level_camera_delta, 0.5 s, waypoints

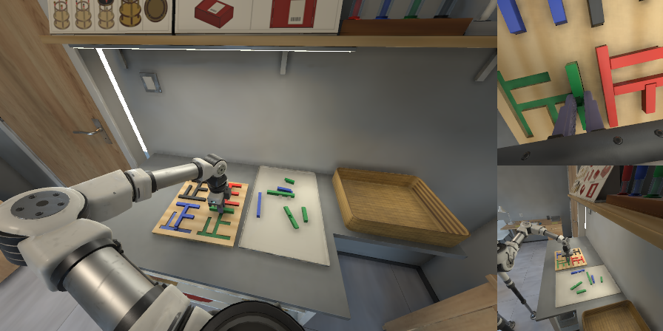R -112 561 431, 1 100 0, 17 0 99, 13. Base. Head 3 38. Camera 599, 0 62 79, 100 0 0

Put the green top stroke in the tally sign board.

R500507500500502501487 B500500500
